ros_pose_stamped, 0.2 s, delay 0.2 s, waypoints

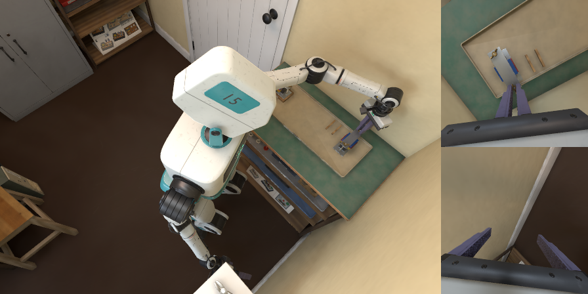R 344 -300 412, 62 14 -77, -78 11 -61, 128. L 573 466 891, 1 0 -100, -72 69 0, 11. Base. Camera 257 -356 2038, -18 37 -91, 90 44 0
right_pose: {position: {x: 0.3444, y: -0.3004, z: 0.4116}, orientation: {x: -0.646, y: 0.684, z: -0.171, w: 0.293}}
right_gripper: {position: 0.1280}
left_pose: {position: {x: 0.5727, y: 0.4663, z: 0.8912}, orientation: {x: -0.394, y: 0.919, z: 0.000, w: 0.004}}
left_gripper: {position: 0.0105}
base: {forward: 0.0000, left: 0.0000, turn_left: 0.000}

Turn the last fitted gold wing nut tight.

right_pose: {position: {x: 0.3443, y: -0.3000, z: 0.4117}, orientation: {x: -0.646, y: 0.684, z: -0.172, w: 0.293}}
left_pose: {position: {x: 0.5708, y: 0.4654, z: 0.8913}, orientation: {x: -0.084, y: 0.996, z: 0.000, w: -0.001}}
left_gripper: {position: 0.0005}
base: {forward: -0.0002, left: 0.0000, turn_left: 0.000}
